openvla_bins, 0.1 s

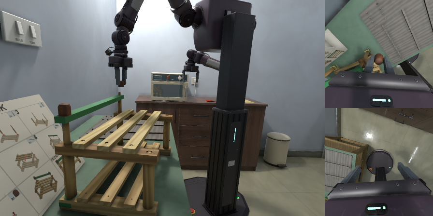R 224 -216 1482, -3 98 20, 93 -5 37, 110. L -202 -126 909, -3 98 20, 63 -14 77, 27. Base. Camera 367, 3 -98 -21

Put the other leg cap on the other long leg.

128 128 128 128 128 128 255 131 128 107 128 134 130 3 128 128 128
